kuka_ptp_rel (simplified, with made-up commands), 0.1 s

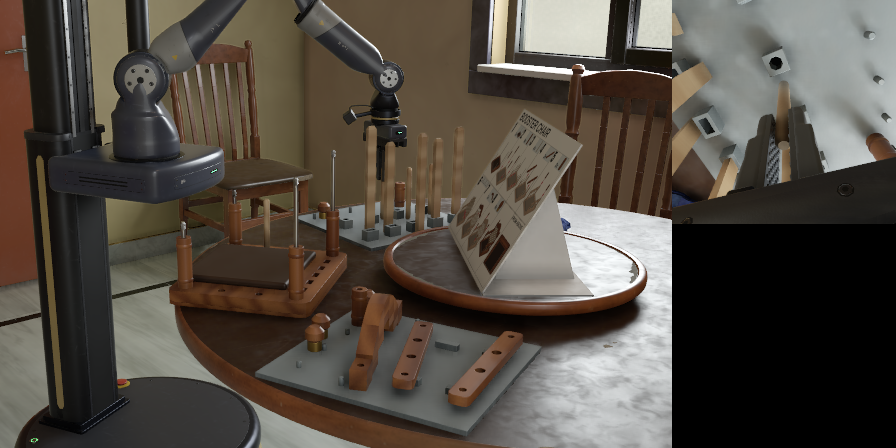R joints -31 55 73 0 52 -24, 515 271 116, 0 0 -100, -81 58 0, 11. Torso joints 546. Base. Camera 1184 -1518 535, -39 88 -27, 91 40 1

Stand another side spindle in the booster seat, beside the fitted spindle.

PTP_REL {A1 0.05, A2 -1.70, A3 0.03, A4 0.00, A5 1.67, A6 -0.05}
GRIP(0.0)
